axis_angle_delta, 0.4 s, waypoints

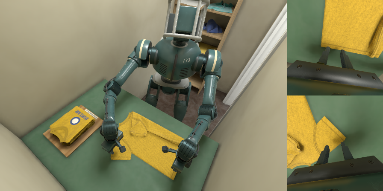R 602 -227 841, 1 0 -100, 94 -33 1, 38. L 605 113 838, 1 -1 -100, -95 33 -1, 35. Base. Camera 896 -16 1633, -67 -14 -73, -24 97 3

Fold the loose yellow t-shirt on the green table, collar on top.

right position: 1.3 -0.6 -4.6; rotation: 0.10 0.22 0.97 0.5
left position: 2.8 -1.0 -4.3; rotation: 0.05 0.31 -0.95 0.5
base: 0.0 0.0 0.0
